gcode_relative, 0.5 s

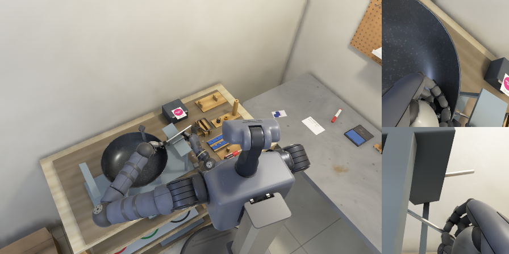R 544 90 113, 72 63 -30, 53 -23 81, 0, tips 18 41 106, 19 55 107, 7 45 63, -11 43 56, -22 42 51. L 492 205 179, 31 -80 -51, -49 -59 64, 0, tips 17 -35 106, 19 -52 106, 7 -45 63, -10 -42 56, -22 -42 51. Base. Camera -417 386 1478, 58 -22 -78, -33 -94 2

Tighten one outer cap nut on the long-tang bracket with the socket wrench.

T1 G91 G1 X-1.6 Y1.3 Z-2.6 A-4.4 B16.9 C8.7 S0.0
